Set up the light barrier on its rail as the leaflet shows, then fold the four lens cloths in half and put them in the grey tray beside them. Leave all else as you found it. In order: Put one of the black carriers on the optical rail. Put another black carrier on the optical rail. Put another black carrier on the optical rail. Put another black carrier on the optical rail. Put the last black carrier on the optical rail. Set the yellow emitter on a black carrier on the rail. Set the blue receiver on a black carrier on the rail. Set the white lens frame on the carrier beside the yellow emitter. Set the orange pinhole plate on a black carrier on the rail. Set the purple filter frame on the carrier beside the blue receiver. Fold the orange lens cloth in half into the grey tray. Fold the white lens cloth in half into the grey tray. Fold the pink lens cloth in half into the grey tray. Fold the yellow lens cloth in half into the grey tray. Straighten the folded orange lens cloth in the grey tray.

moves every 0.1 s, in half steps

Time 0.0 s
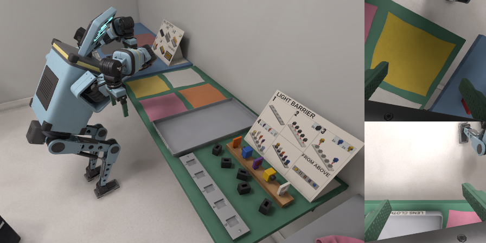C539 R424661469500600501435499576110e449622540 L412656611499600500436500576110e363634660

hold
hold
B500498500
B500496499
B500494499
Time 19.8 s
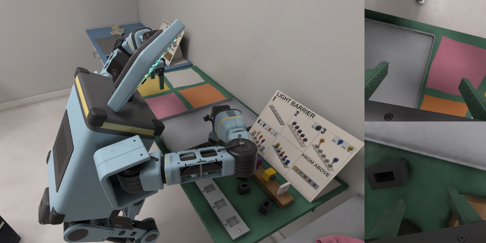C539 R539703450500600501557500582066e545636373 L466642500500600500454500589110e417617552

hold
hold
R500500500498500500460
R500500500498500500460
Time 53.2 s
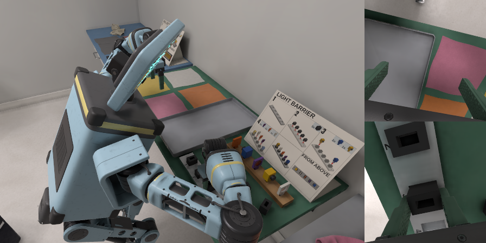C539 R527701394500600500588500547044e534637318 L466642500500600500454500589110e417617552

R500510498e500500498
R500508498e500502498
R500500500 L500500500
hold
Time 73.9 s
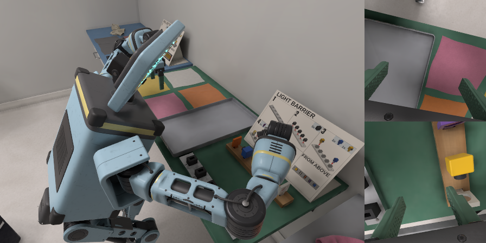C539 R578680393499600500589501546064e539636327 L466642500500600500454500589110e417617552

R543500546e521492556
R539500541e516490550
R531498532
R521498521
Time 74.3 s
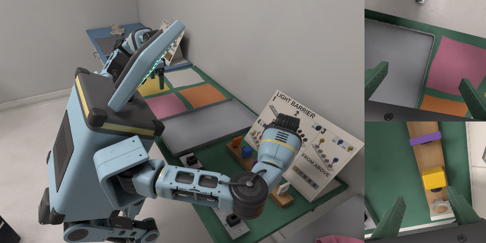C539 R587679402499600500589501546064e543634339 L466642500500600500454500589110e417617552

R514502512500498498500
R507500505
hold
hold
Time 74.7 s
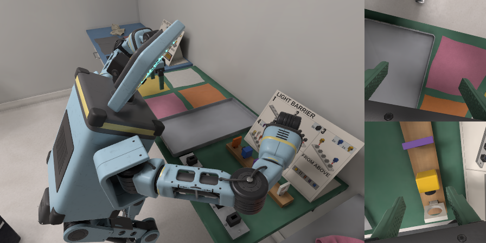C539 R588680403500600500588500547064e543634341 L466642500500600500455500589110e417617552

R500504502
R501512504500500500497
R501522508
R503532510
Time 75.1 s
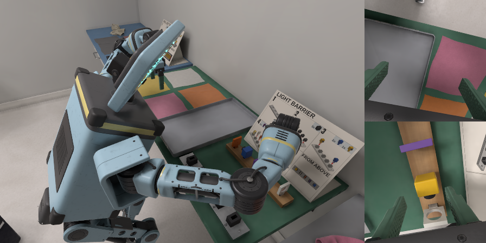C539 R589683404500600500588500547061e544635342 L466642500500600500454500589110e417617552

R503542508
R501548504
R500546502
R500538500
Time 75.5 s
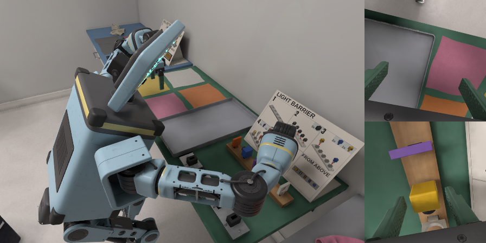C539 R589693405500600500588500547061e544639342 L466642500500600500454500589110e417617552

R500526500
R500514500
R500506500
hold
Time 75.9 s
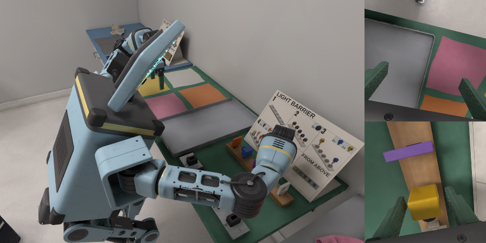C539 R589696405500600500588500547061e544641342 L466642500500600500454500589110e417617552

hold
R500500500500500500494
hold
R500500500500500500494
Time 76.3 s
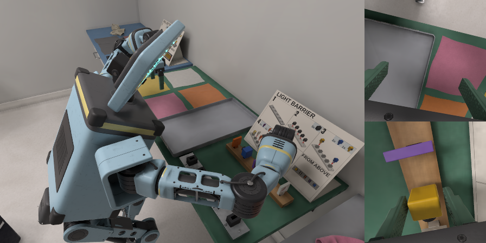C539 R589696405500600500588500547049e544641342 L466642500500600500454500589110e417617552

hold
R500500500500500500494
hold
R500500500500500500494
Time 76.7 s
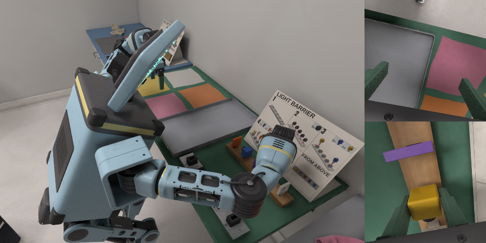C539 R589696405500600500588500547040e544641342 L466642500500600500454500589110e417617552

hold
R500500500500500500494
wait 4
R500494500
R500486500
R500470500
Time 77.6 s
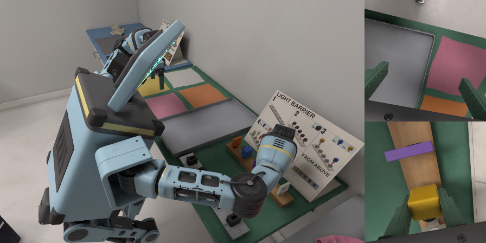C539 R589694405500600500588500547039e544641342 L466642500500600500454500589110e417617552

R498456500
R492446499
R481444495
R465450493
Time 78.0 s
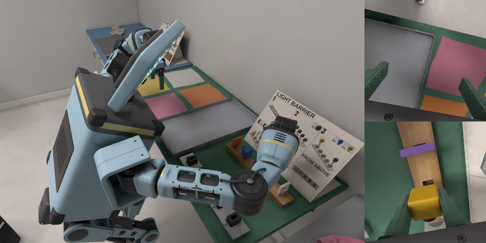C539 R587684405500600500588500547039e544636341 L466642500500600500454500589110e417617552

R448460492
R438472493e489482465
R435480496
R436486506
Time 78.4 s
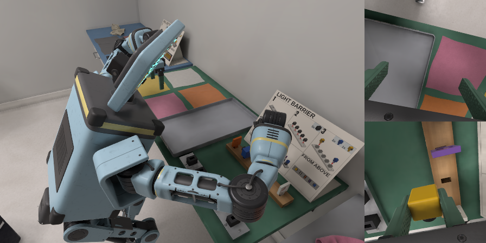C539 R574677403501600500588500547039e541633334 L466642500500600500454500589110e417617552

R435494514
R437498526
R440500533
R441502537
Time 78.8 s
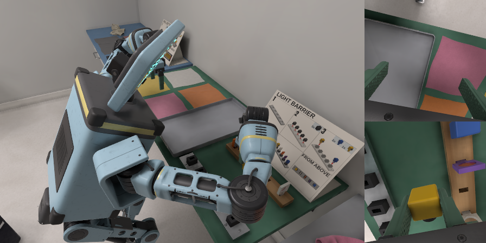C539 R560676408500600500588500547039e541633335 L466642500500600500454500589110e417617552

R443502539
R446500543
R446500543e509490533
R446500543
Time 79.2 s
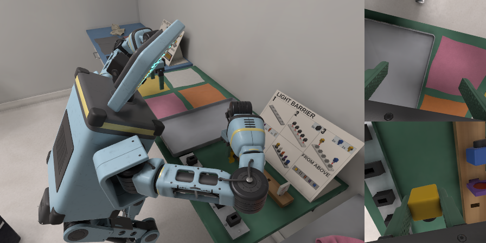C539 R548676417500600499588500547039e543632341 L466642500500600500454500589110e417618552

R446500543
R446500541
R443502539500500500500
R443502537
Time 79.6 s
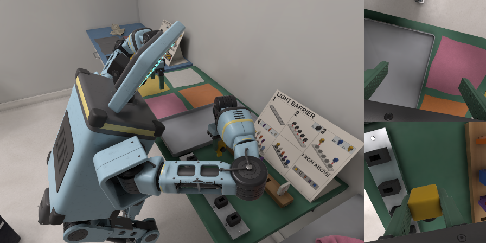C539 R536676426500600499588500547039e545631350 L466642500500600500454500589110e417618552

R440502533
R437504524
R436506516
R436512504502500500500e499494520
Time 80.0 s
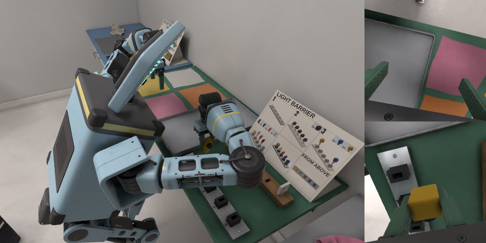C539 R522677432500600499588500547039e546630359 L466642500500600500454500589110e417618552

R439518495
R446520490
R456518489
R471512492
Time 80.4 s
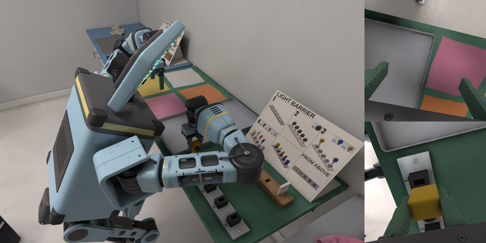C539 R510681430500600500588500547039e546631362 L466642500500600500455500589110e417618552

R481508495
hold
R498500498
hold
hold
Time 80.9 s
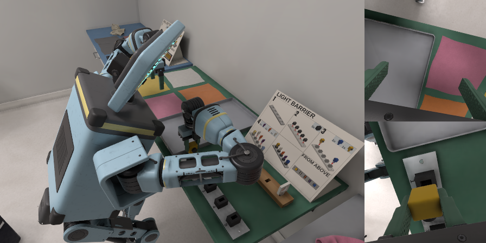C539 R508682430500600500588500547039e546631362 L466642500500600500454500589110e417618552

R500502500
R500506500
R500510500
R500512500
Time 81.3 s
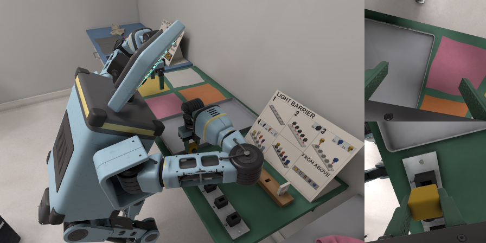C539 R508684430500600500588500547039e546632362 L466642500500600500454500589110e417618552

R500512500
R500510500
R500510500
R500512500
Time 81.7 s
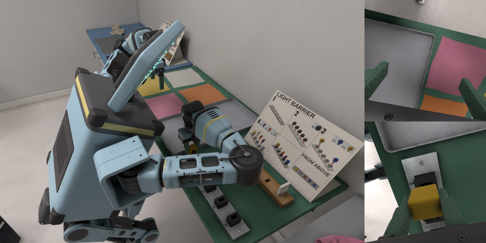C539 R508686430500600500588500547039e546633362 L466642500500600500454500589110e417618552

R500512500
R500500500
hold
hold
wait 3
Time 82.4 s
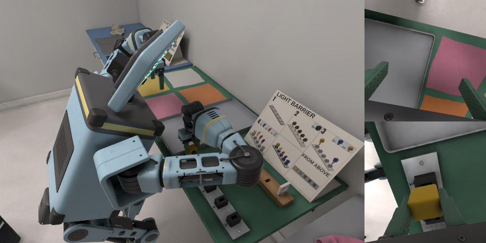C539 R508687430500600500588500547039e546634362 L466642500500600500454500589110e417618552

hold
R500500502
R500498502
R501498504
R501498504
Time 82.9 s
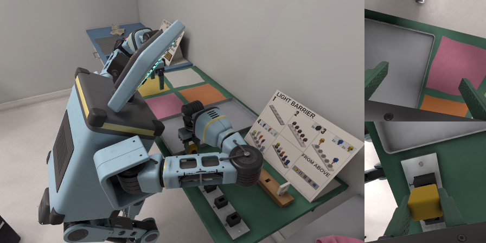C539 R508686430500600500588500547039e546634363 L466642500500600500454500589110e417618552

R499500504
hold
R500504500
R500510500
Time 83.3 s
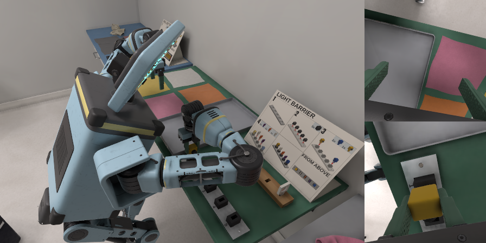C539 R508687431500600500588500547039e546634363 L466642500500600500454500589110e417618552

R500512500
R500512500
R500510500
R500510500
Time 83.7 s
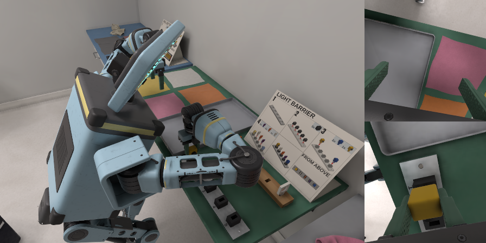C539 R508690431500600500588500547039e546636363 L466642500500600500454500589110e417618552

R500510500
R500512498
R500512498
R500500500
hold
